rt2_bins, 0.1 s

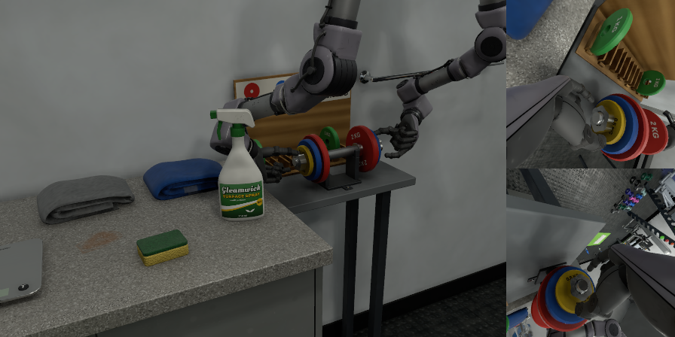R 188 -126 89, 33 94 0, -79 28 -55, 43, tips 15 7 124, 24 86 126, 5 43 74, -11 40 66, -27 37 59. L 291 172 84, -50 -85 -15, -49 14 86, 43, tips 15 -7 124, 24 -86 126, 5 -44 74, -11 -41 66, -27 -38 59. Base. Camera -516 1016 529, 70 -61 -36, -67 -74 -5

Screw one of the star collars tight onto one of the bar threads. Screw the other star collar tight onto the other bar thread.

0 125 119 128 128 128 128 141 128 128 128 128 128 128 128 128 128 128 128 128 128 128 128 130 134 142 131 136 128 139 128 128 128 128 128 128 128 128 128 128 128 128 128 128 128 128 128 128
